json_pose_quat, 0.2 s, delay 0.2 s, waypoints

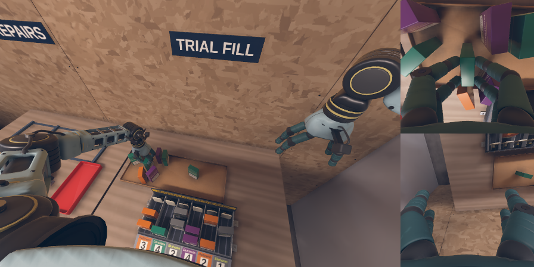R 441 -180 443, 0 0 -100, 0 100 0, 112, tips 19 -66 131, 19 66 131, -19 66 131, -19 -66 131. L 450 423 93, 0 0 -100, 10 -99 0, 19, tips 19 18 131, 19 -17 130, -19 -17 131, -19 18 130. Base. Head 17 49. Camera 129 24 786, 63 20 -75, 30 -95 0
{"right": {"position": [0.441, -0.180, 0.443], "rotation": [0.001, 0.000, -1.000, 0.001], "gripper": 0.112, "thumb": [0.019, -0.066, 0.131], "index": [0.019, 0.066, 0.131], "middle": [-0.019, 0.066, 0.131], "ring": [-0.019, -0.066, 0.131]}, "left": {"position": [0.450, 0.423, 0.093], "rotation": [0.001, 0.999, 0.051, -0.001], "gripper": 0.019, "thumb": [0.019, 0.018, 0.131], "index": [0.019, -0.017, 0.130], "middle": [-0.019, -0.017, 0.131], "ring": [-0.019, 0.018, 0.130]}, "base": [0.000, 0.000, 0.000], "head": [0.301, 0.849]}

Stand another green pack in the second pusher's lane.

{"right": {"rotation": [0.001, 0.000, -1.000, 0.000]}, "left": {"position": [0.450, 0.422, 0.166], "gripper": 0.003, "thumb": [0.019, 0.011, 0.129], "index": [0.019, -0.008, 0.128], "middle": [-0.019, -0.006, 0.127], "ring": [-0.019, 0.008, 0.128]}, "head": [0.295, 0.849]}
